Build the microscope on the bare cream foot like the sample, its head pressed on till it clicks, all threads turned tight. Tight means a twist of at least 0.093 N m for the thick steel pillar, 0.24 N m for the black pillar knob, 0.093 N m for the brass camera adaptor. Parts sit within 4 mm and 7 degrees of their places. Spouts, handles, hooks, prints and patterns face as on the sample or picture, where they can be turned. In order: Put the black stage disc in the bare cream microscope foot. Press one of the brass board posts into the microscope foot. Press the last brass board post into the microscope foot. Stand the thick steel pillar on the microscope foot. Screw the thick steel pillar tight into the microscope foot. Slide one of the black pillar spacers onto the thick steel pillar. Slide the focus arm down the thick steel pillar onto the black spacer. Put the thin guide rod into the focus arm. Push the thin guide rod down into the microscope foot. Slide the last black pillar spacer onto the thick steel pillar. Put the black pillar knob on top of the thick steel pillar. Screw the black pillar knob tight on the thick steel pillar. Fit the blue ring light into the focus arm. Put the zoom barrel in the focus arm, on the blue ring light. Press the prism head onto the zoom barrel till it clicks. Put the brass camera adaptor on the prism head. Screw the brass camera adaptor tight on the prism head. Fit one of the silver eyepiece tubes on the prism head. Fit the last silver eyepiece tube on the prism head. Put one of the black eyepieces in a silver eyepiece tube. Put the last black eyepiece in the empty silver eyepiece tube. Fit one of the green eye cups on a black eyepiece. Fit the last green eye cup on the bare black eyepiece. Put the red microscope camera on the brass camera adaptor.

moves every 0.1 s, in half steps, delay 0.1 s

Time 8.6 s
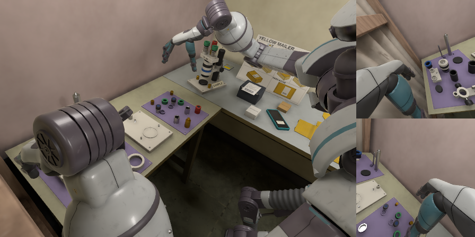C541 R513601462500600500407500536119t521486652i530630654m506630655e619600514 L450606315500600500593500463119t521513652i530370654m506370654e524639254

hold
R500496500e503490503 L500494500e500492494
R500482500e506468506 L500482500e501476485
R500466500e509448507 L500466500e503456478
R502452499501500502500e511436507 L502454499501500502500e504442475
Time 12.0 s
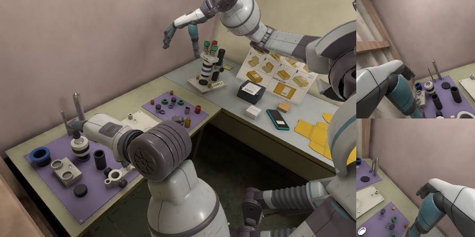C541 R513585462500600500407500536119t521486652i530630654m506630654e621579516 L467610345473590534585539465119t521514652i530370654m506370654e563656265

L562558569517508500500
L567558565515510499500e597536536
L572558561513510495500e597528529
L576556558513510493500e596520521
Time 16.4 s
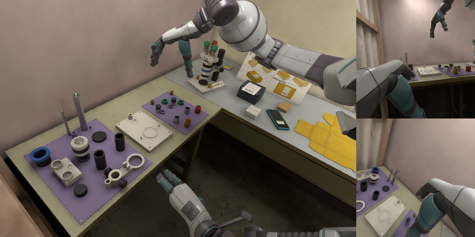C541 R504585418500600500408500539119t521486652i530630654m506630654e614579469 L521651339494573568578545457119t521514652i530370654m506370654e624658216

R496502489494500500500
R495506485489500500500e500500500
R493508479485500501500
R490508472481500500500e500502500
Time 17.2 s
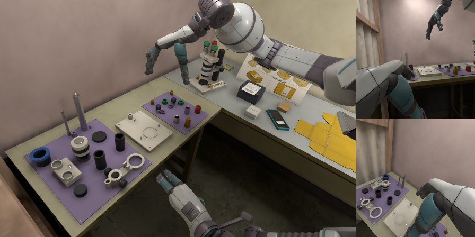C541 R500587405498596473408509539119t521486652i530630654m506630654e613580468 L521651339494573568578545457119t521514652i530370654m506370654e624658216

R484504442454504497500e502508499
R484496438450506496500e501508497
R483490434446508496500e501508497
R483484434442510493500e501510497
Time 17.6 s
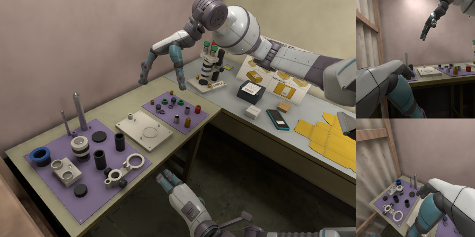C541 R496586391498581442410524537119t521486652i530630654m506630654e613582468 L521651339494573568578545457119t521514652i530370654m506370654e624658216

R481476435437512490500e499512496
R479468440431516486500e501510497
R476460445428518483500e501510497
R473448452425520480500e501510497
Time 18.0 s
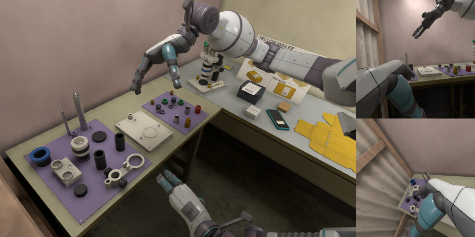C541 R491578377496546411417547529119t521486652i530630654m506630654e612584467 L521651339494573568578545457119t521514652i530370654m506370654e624658216

R470442462419520475500e499512496
R465438474417522470500e499512496
R459434487416524466500e496512495
R453432499415524462500e494510496
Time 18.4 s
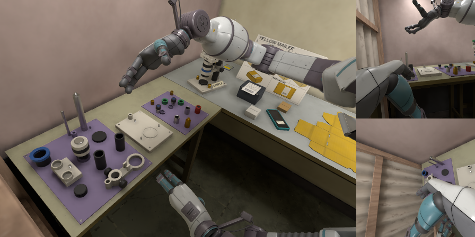C541 R483563371484492402432573505119t521486652i530630654m506630654e611586466 L521651339494573568578545457119t521514652i530370654m506370654e624658216

R447436512413522456500e492512494
R441440525409522453500e489510493
R435446538409522451500e487510494
R432460549409520447500e485510493
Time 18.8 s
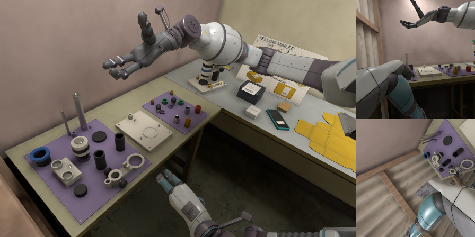C541 R468547378455440434457579457119t521486652i530630654m506630654e608588465 L521651339494573568578545457119t521514652i530370654m506370654e624658216

R429474557409516445500e485510493
R428486559408516443500e482508491
R426502560407514441500e478504493
R430514554407510440500e476504493
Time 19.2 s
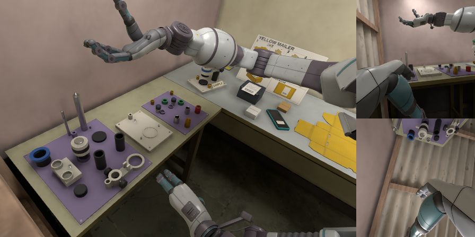C541 R454544392428434479475553419119t521486652i530630654m506630654e604589464 L521651339494573568578545457119t521514652i530370654m506370654e624658216

R433524545409508441500
R440528528411504440500
R446526508412500442500
R453526487412494444500
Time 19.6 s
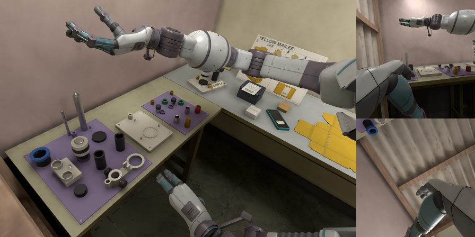C541 R440551400407468516483499401119t521486652i530630654m506630654e597589462 L521651339494573568578545457119t521514652i530370654m506370654e624658216

R459522468416492447500
R466516452419490446500
R472514444421490445500
R476510443424492446500
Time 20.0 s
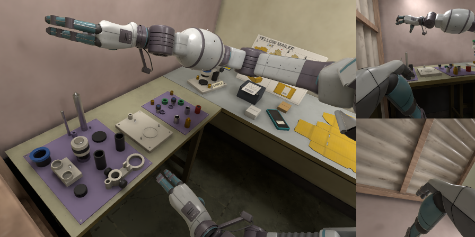C541 R432557392403516515478448417119t521486652i530630654m506630654e587587459 L521651339494573568578545457119t521514652i530370654m506370654e624658216

R480514448429498442500
R484520461439504441500e455482482
R491524480453512444500
R497528499467516448500
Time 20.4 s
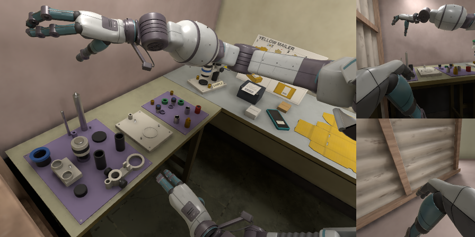C541 R429564383421561500447431451119t521486652i530630654m506630654e578584455 L521651339494573568578545457119t521514652i530370654m506370654e624658216

R505528509477518453500e478488491
R510528518484518459500e482496491
R515530520489518462500e487500492
R518526521491516463500e487494494
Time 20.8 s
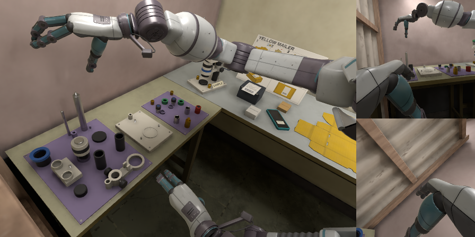C541 R432571386439579500425443466119t521486652i530630654m506630654e574582454 L521651339494573568578545457119t521514652i530370654m506370654e624658216

R524526521494516464500e487494494
R527526522494516466500e490496495
R529524522495514468500e492496496
R529522524498512469500e492494496
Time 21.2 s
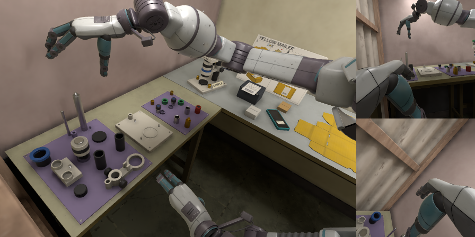C541 R439577390460592501410461478119t521486652i530630654m506630654e572582453 L521651339494573568578545457119t521514652i530370654m506370654e624658216

R529522524498512471500e492496496
R529518522499512473500e492496496
R531518521498510475500e495496498
R528514520498508475500e498496501
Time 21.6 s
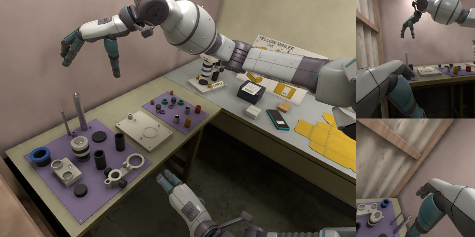C541 R447582395481598501403481487119t521486652i530630654m506630654e571581453 L521651339494573568578545457119t521514652i530370654m506370654e624658216

R526514520499508479500e496496499
R525512517500508481500e495496498
R522510514500506483500e497498499
R519506512499506485500e497496499
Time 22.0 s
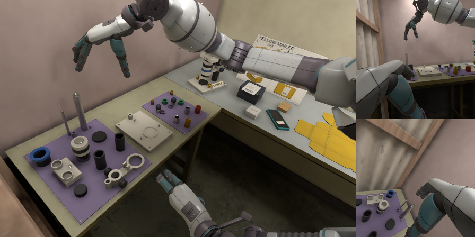C541 R452584398493600500401493492119t521486652i530630654m506630654e571581453 L521651339494573568578545457119t521514652i530370654m506370654e624658216

R516506509500504489500e497498499
R513502508499502492500
R508502506500502494500
hold
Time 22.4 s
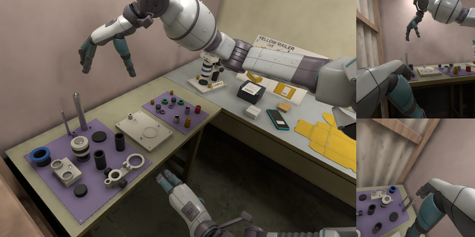C541 R455585400499600500400499494119t521486652i530630654m506630654e571580453 L521651339494573568578545457119t521514652i530370654m506370654e624658216

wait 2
R500500500
hold
Ri501500500
Ri502500500m501500500
Ri503500500m502500500
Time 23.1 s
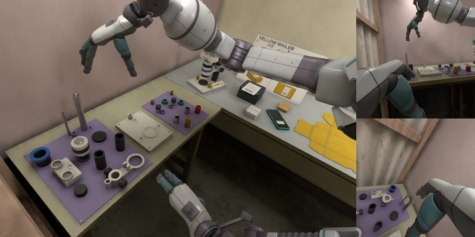C541 R455585400500600500400500494119t521486652i531629654m506630654e571580453 L521651339494573568578545457119t521514652i530370654m506370654e624658216

Rm503500500
Ri502500500
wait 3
R494492496t500502501i500495501m500498500
R487488492t500505501i500491501m500494500
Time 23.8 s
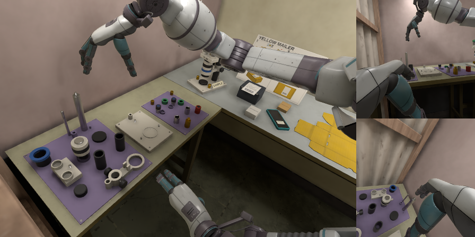C541 R455585400500600500400500494119t521486652i534629654m509630654e570580452 L521651339494573568578545457119t521514652i530370654m506370654e624658216

R469504485500498500500t500509501i500489500m500491500
R457532479500496500500t500511501i500490500m500489500
R450562473500494500500t500512501i500490500m500489500
R451582475500494500500i500490500m500489500
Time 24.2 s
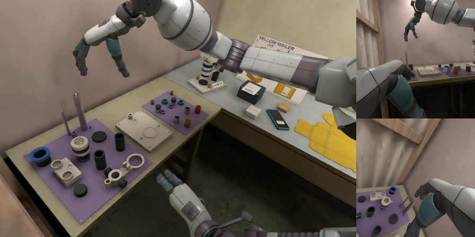C541 R447590396500600500400500492098t522498654i533614655m509618654e565582448 L521651338494573568578545457119t521514652i530370654m506370654e624658216

R459596480500492500500t500504499i500495500m500489500
R472602487500492500500t500501498i500495500m500495500
R482608491501492502500t500504499i500496500m500495500e511544490
R488608496501492502500t500508500m500496500
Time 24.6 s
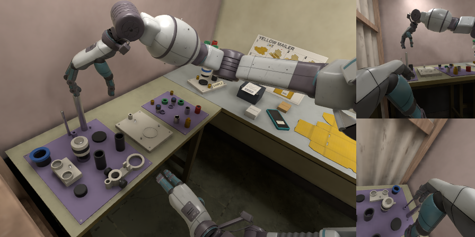C541 R441608393501600500401501487085t522503654i533608655m509609654e563591443 L521651339494573568578545457119t521514652i530370654m506370654e624658216

R493608498500492500500t500503500m500497500
R497608497500492500500t500514500i500492500m500491499
R497600499501494502500t500501500i500499500m500499500
R500590500501496502500m500499500
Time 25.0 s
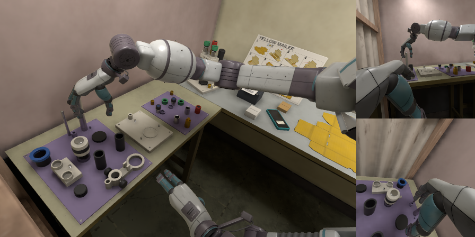C541 R439630392501600500402501481068t522513654i533601655m509602654e567601441 L521651339494573568578545457119t521514652i530370654m506370654e624658216

R502574499500496500500t500497500i500504500m500503501
R502560499e509518497
R498540501
R500526500
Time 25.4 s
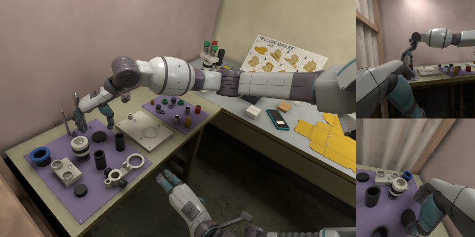C541 R439646392501600500402501479073t522511654i533604655m509604655e569606440 L521651339494573568578545457119t521514652i530370654m506370654e624658216

R500512500
R500506500
hold
hold
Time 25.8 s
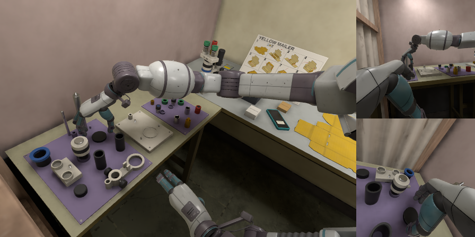C541 R439648392501600500402501479073t522511654i533604655m509604655e569606440 L521651339494573568578545457119t521514652i530370654m506370654e624658216

hold
R501512502501500497500
R501526504502502495500
R501536504502502493500
R499536504502502493500
